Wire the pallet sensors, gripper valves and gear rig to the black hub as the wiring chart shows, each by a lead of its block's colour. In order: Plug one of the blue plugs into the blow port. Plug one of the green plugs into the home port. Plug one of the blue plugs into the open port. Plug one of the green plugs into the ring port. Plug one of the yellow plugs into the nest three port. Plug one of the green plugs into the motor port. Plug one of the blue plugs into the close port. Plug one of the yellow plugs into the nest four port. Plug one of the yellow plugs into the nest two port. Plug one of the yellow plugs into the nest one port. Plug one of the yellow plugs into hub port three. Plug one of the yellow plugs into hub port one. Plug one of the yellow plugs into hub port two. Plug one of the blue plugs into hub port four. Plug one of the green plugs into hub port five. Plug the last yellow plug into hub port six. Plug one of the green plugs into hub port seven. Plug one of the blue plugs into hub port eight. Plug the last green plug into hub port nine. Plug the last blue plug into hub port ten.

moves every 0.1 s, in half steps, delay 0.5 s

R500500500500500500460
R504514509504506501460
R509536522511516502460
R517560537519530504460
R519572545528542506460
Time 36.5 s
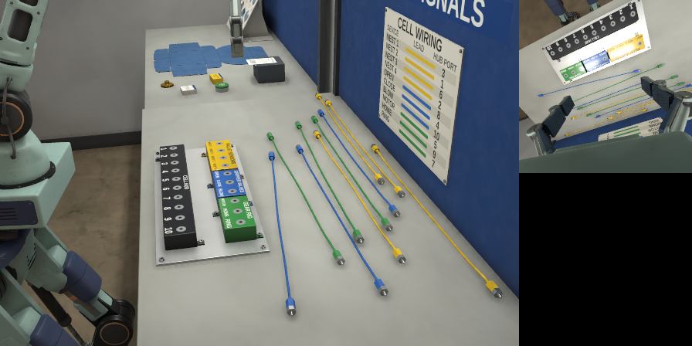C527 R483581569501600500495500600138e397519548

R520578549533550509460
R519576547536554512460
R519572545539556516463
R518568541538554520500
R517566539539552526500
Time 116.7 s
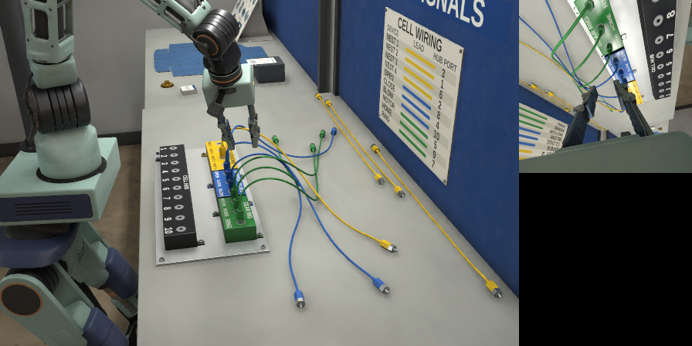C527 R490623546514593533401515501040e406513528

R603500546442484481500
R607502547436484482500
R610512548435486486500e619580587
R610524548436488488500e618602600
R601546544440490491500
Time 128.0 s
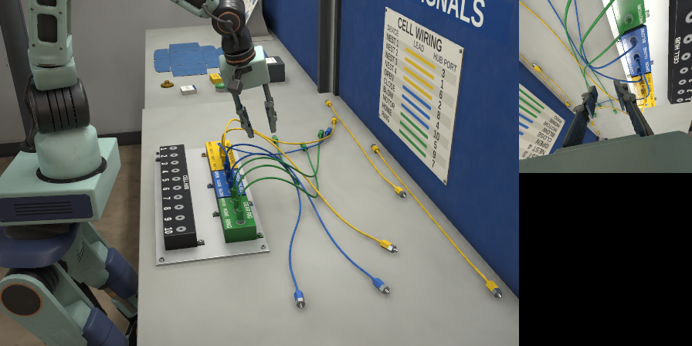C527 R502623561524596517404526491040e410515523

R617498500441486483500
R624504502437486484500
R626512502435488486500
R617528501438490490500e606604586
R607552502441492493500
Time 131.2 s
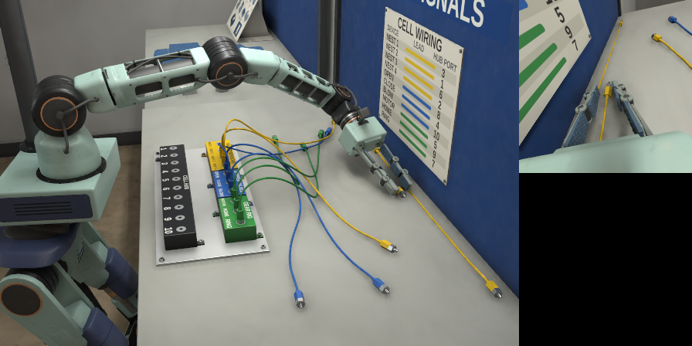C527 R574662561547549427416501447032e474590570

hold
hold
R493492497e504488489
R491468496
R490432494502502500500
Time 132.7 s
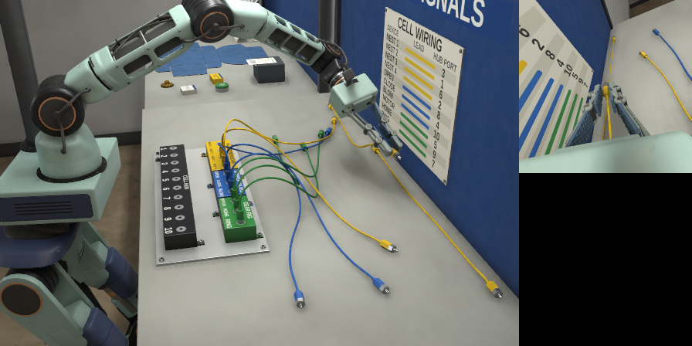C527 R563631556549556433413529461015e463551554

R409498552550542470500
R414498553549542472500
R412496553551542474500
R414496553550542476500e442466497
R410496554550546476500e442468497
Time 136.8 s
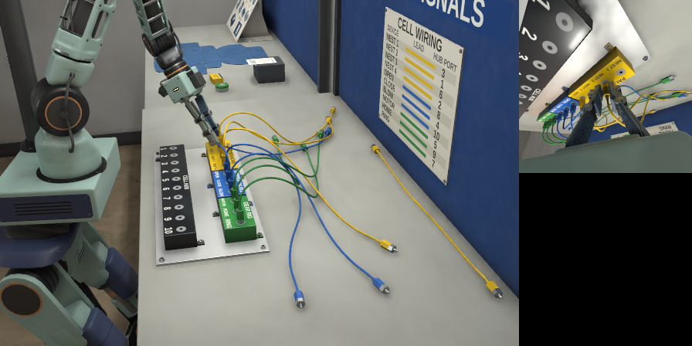C527 R462649606547585478534506594015e426522565

R498498500
hold
R498498500
hold
hold
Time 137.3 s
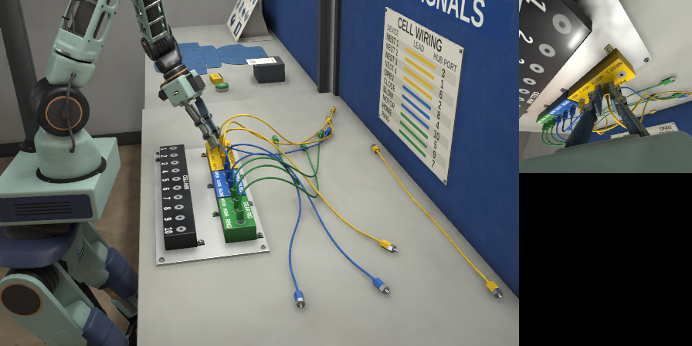C527 R463651606547585478534505594015e426523566

R498498500500500500511
hold
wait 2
R495490503
R485472508
R472448513
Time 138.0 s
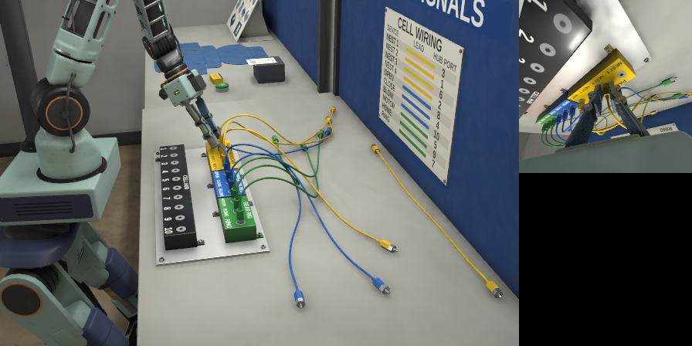C527 R462650606546586478534505594022e426523565

R463428517
R464412523
R479400525500498502500
R521418522500494502513
R577454515500492502500
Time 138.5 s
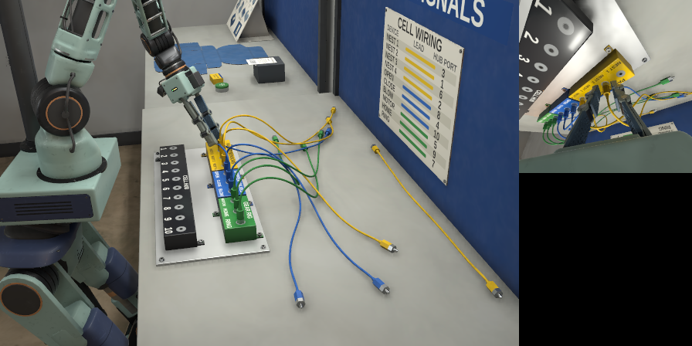C527 R460646607546586478534505594027e421520563

R617484510500488502500
R630496505500486502500e558516495
R630498503502484500500
R630500503502482500500
R630502505504480499500
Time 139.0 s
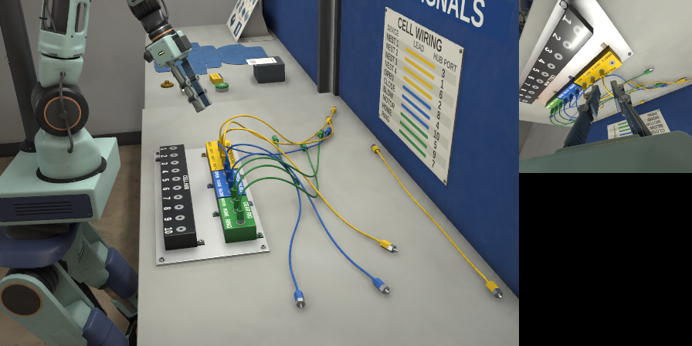C527 R458624613547586481531504595034e410515555

R633502506504480499500
R628502505503480497500e569532486
R628500503503478497500
R628502503503478497500
R628508505503480497500
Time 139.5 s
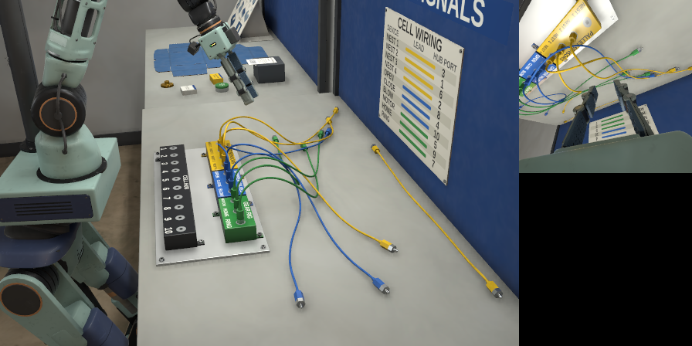C527 R493623614547588488517504598040e426520554

R627524506503482497500
R618548503503484497500e577572496
R603572503503484495500e573576497
R583588503503486495500
R560588502503490495500
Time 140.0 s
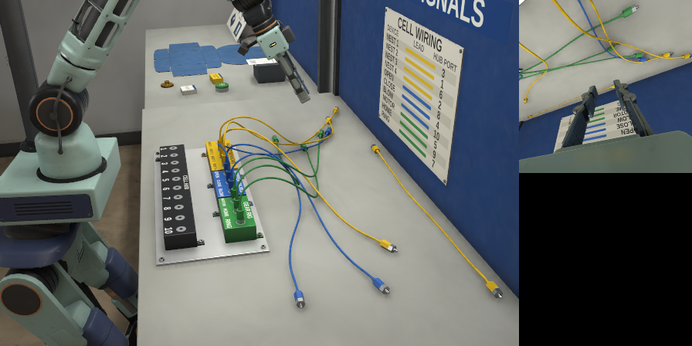C527 R531623616548588500496502600040e446531551

R540576503
R523552503501496498500
R511526504
hold
hold
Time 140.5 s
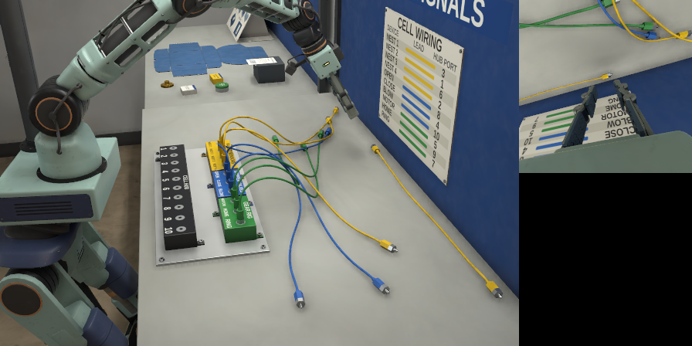C527 R554640616548587507485500599040e464551552

R500502500
hold
hold
hold
hold
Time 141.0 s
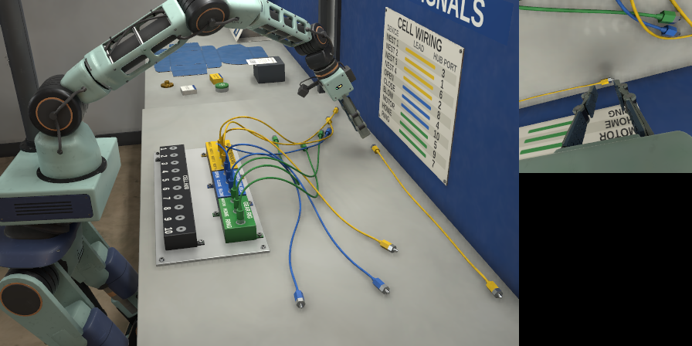C527 R559649617549587509482500598040e466555553

R515518503
R530538505
R536552506
R534548506
R526538504
R517526502
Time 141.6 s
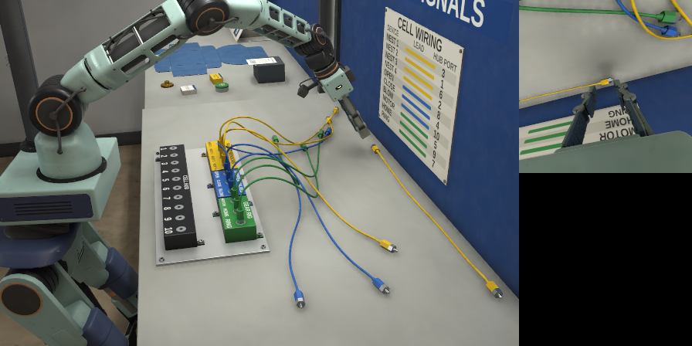C527 R561651617549587509482500598040e467557554

R509512502
hold
R500504500500500500490
R500504500500500500490
R500504502500500500490
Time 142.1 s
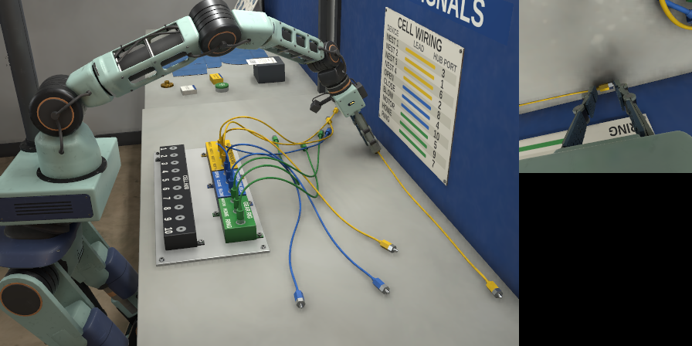C527 R568661618549587509482500598040e472568558

R500504500500500500490
R500504500500500500490
R500504500500500500490
R500504500500500500490
hold
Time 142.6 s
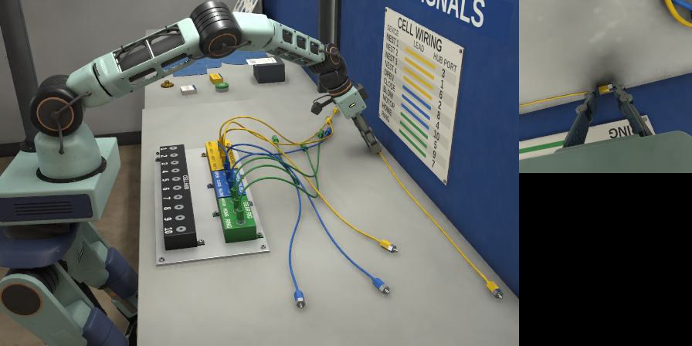C527 R568661618549587509483500598030e472569558

hold
R493492497500504502500e499494494
R484482493500512502500e493482497
R470484486500526500500e484470512
R461494482498538500500
R466510485498532500500
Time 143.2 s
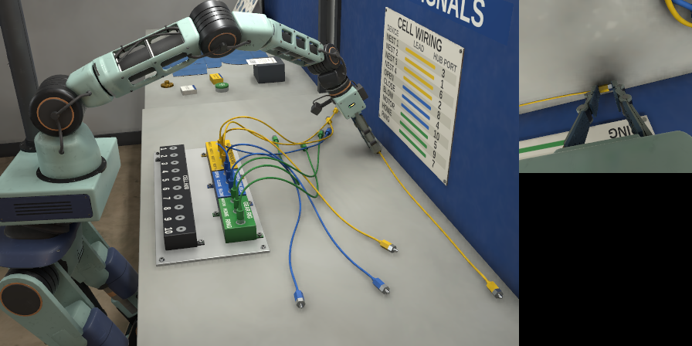C527 R568661618550586509483500598029e472568558

R480516492500518500500
R491514496
R498504499500502500511
hold
hold
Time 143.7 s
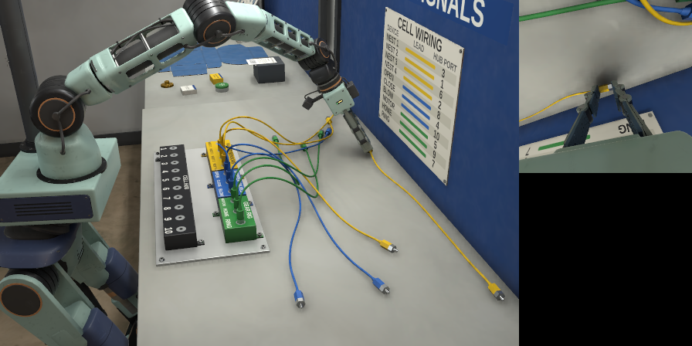C527 R560660615550587497506500600029e468562561

hold
hold
hold
R501482498509506502500
R503466495521512503500
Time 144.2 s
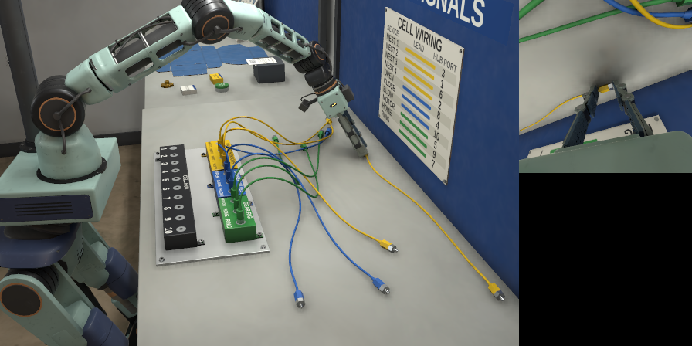C527 R560661614550586496508500600040e468562562

R503470495541524507500
R502486500556534512500
R502492501561538517500
R500492500562538520500
R500494500559536525500e518528410
R502494500561536531500
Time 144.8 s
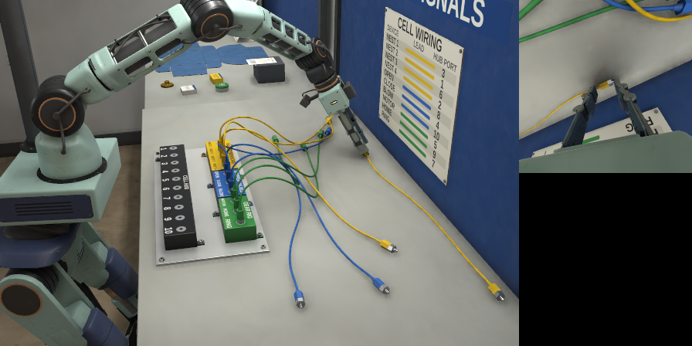C527 R560657614548588505518484597040e468559556

R502494500560534535500
R502494500556534538500
R502494500553532541500
R501494498551530544500
R501494498551528550500
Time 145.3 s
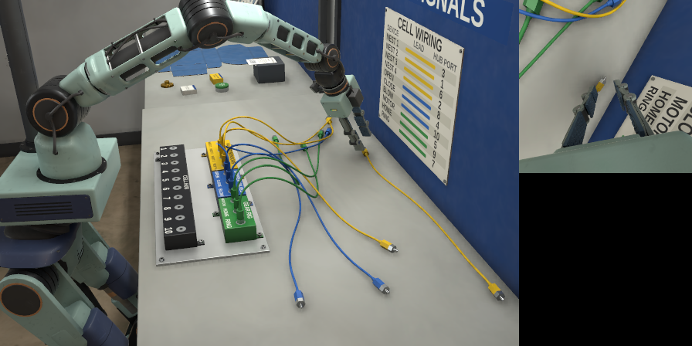C527 R560655614539585535552448568040e471563535

R501494498547526553500
R501496498546522555500e510584481
R503494495541520554500
R507490486531514544500
R510486481521508530500
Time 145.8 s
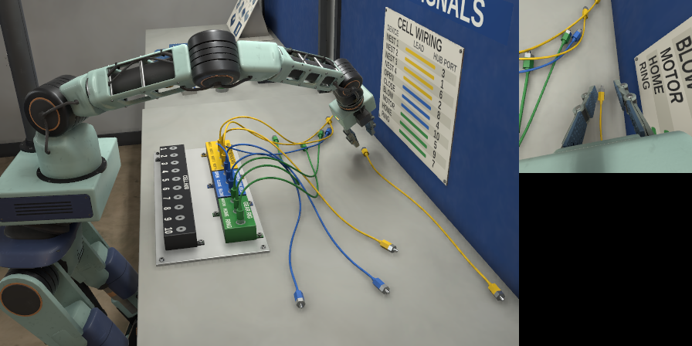C527 R560653613522570568589457516040e475580518

R509490484512504516500
R504498493
hold
hold
hold
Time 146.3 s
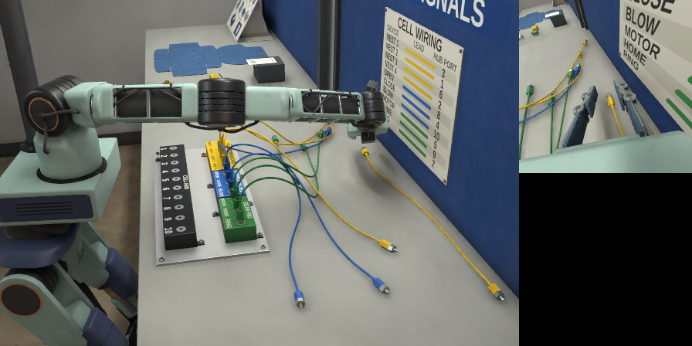C527 R562651611509552585600495493040e477597517

hold
hold
R502522501500500500490
R503544505
R501556506
R503552503
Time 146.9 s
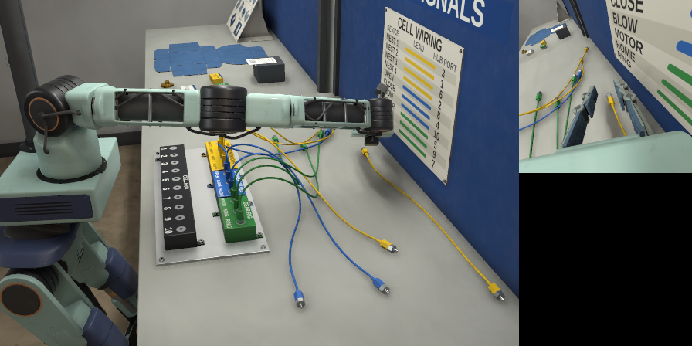C527 R562650610507550586600500492040e477598518

R502540501
R500528500
R500514500
R500506500
hold
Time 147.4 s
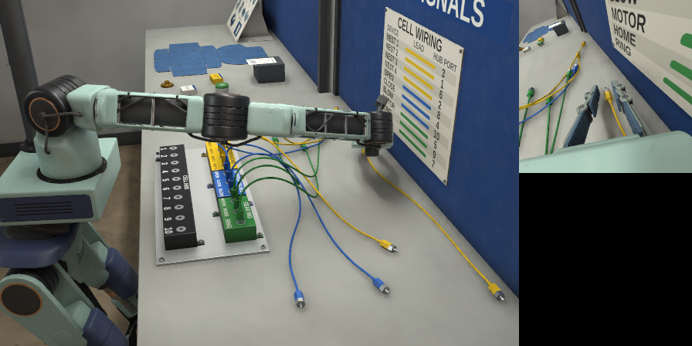C527 R563660610507550587600500492030e478604521

R500506500498500500490
R500506500498500500490
R500506500498500500490
R500506500500500500490
R500506500500500500490
R500506500498500500483
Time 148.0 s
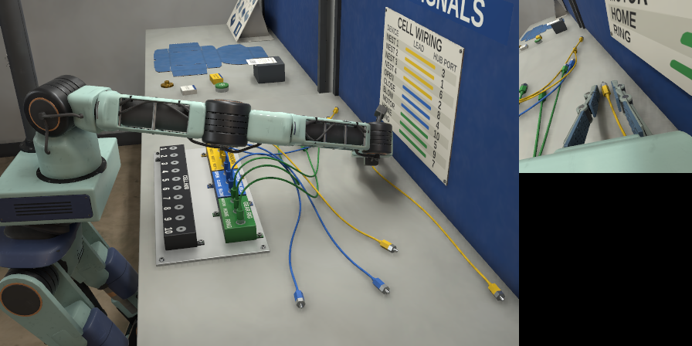C527 R563664610507549587600500492030e478606521

hold
hold
hold
hold
R496484499e499492488
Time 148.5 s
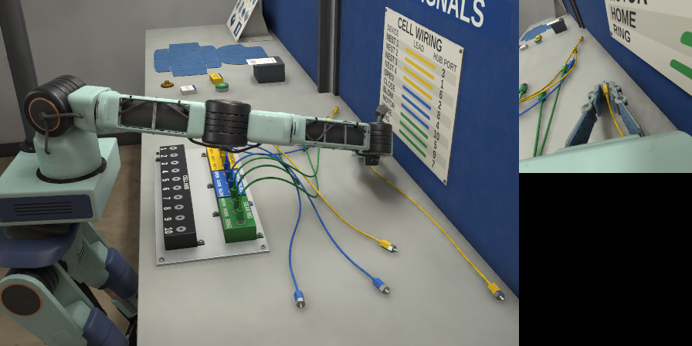C527 R563664610507549587600500492016e478606522

R490460500
R472432502499498496500
R451422503494498491500
R431420504485496481500
R415422505474492469500
R405424508464486461500e442344472
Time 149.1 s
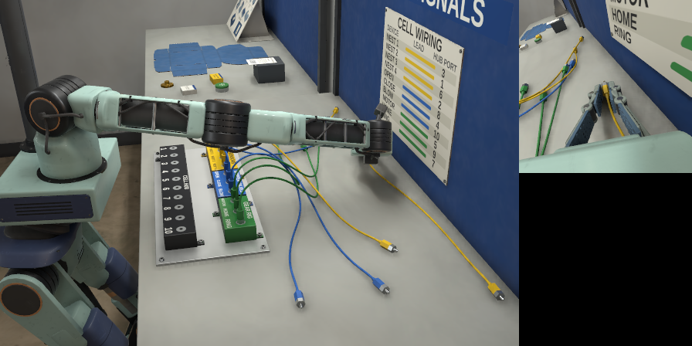C527 R562660611507550586600500492015e477604519

R399426507457482457500
R399430507453478456500
R401438507449476456500
R401452507444474462500
R399466507443474466500e389372604
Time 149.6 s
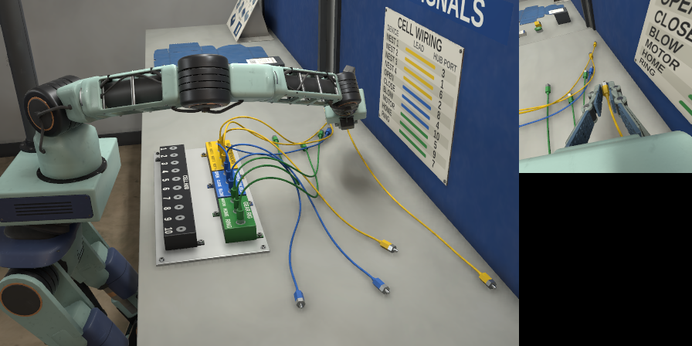C527 R544639612517562576597476498015e467571505

R397478506441472468500e387400604
R394490504440470471500e389426604
R392496504439470477500e402450592
R388498505438470481500e421468574
R384498504437470486500e447482555
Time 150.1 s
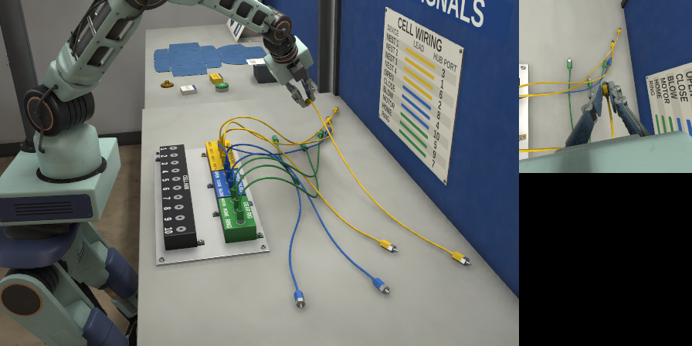C527 R517624613532582547578449537015e440528523

R380500505438470490500e474494545
R377500508443472493500e493500541
R377504508450478497500e509506539
R392524504467486499500e523512538
R409552505482492502500
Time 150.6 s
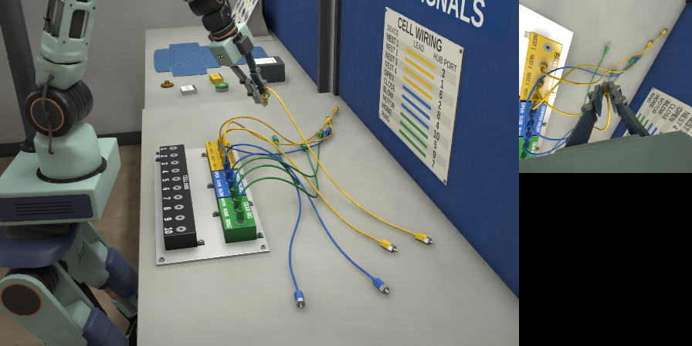C527 R487623614544589508551468580015e415515545

R449576504491496504500
R489586505
R517568504500500502500
R524544505
R517522504
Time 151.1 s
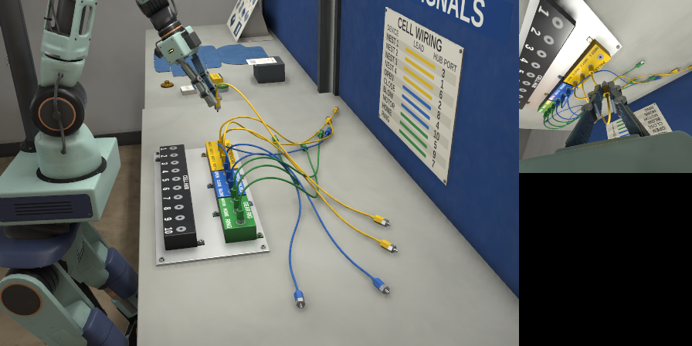C527 R457628615549586484534498594015e416516555

hold
hold
R500500500
hold
hold
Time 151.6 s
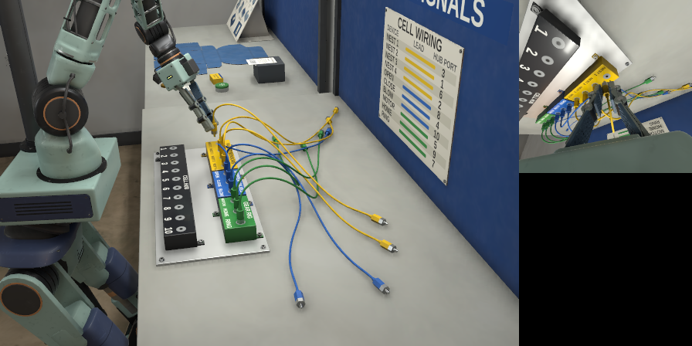C527 R459643616548586483534500594015e428523564

hold
hold
R504504501
R509510502502500500500
R507514504
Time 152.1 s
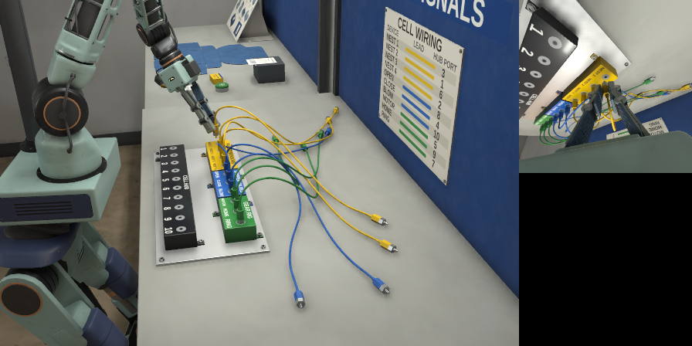C527 R459644616548586483534500594015e429523564

R503512503501500498500
R500510502501500498500
R502512500
R501516498
R500518498
R498522500e518514508
R498526500
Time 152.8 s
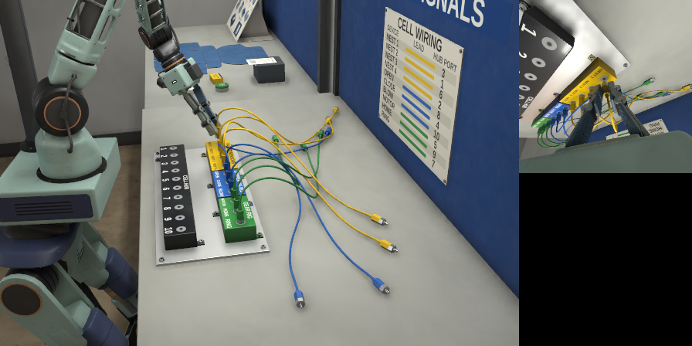C527 R461646617549586484534499594015e430525566

R500524500
R500514500
R498506500
R498500500
R498498500
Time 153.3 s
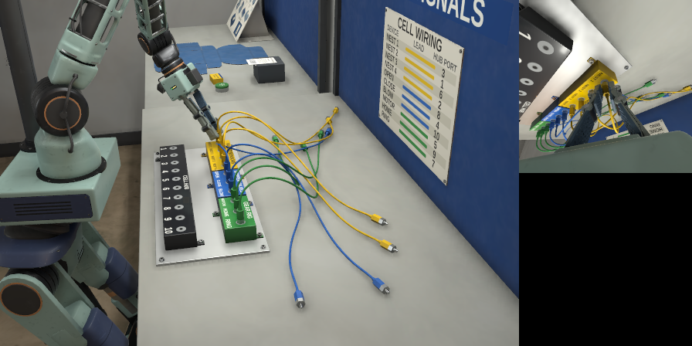C527 R461650616550585484534498594015e433527568

R498496500
hold
hold
R498496500500500500511
hold
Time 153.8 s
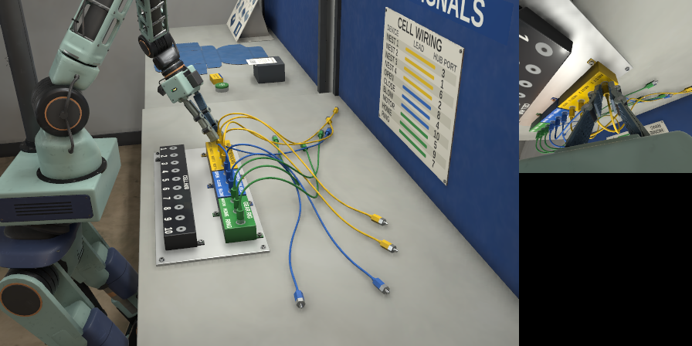C527 R461650616549585484534498594015e433527567

hold
hold
R495492503
R485474506
R471450509
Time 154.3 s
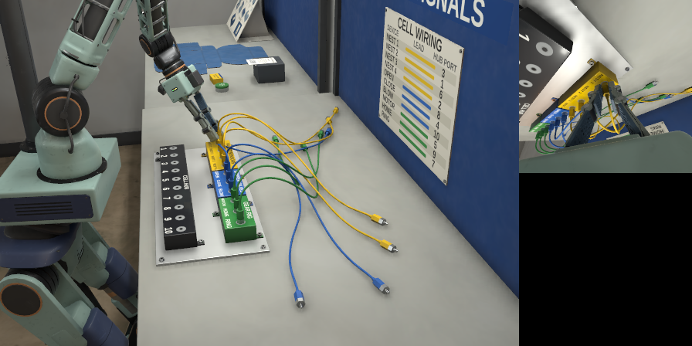C527 R461650616549586484534498594027e433527567

R462430513
R459416509498498500500
R464402502494496501500e435464460
R495416477486488503513e444470453
R544450443475478506500
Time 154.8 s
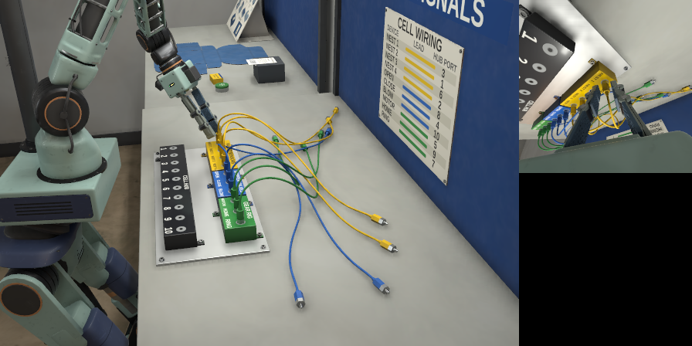C527 R458644618549586484534498594027e429524565

R580480420467468508500
R591494413461464509500
R589498414456460512500
R593500415452456515500
R592500417451454518500
